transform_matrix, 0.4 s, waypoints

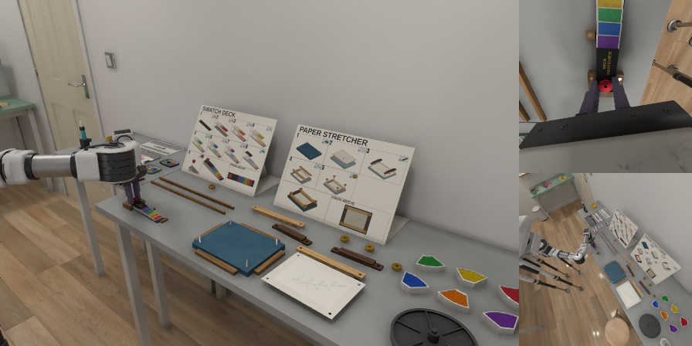R 646 184 35, 0 0 -100, -83 -56 0, 23. Base. Camera 428 -1149 680, 44 80 -41, 87 -50 -3
matrix: 0.565 -0.825 -0.002 0.646 -0.825 -0.565 -0.001 0.184 0.000 0.002 -1.000 0.035; gripper: 0.023
base: 0.000 0.000 0.000

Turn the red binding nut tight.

matrix: 0.068 -0.998 -0.003 0.646 -0.998 -0.068 0.000 0.184 0.000 0.003 -1.000 0.035; gripper: 0.038
